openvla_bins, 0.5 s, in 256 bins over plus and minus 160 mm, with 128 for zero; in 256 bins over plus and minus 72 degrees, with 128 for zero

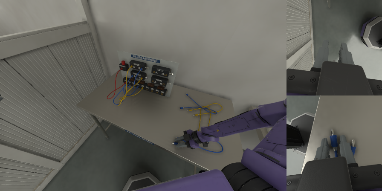R 228 313 633, -60 53 59, 5 -71 70, 25. L -649 10 421, 15 51 85, 83 40 -39, 25. Base. Head -11 46. Camera 691, 0 -70 -72

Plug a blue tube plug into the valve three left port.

128 128 128 128 128 128 0 128 128 128 128 128 128 67 128 128 128 128 128
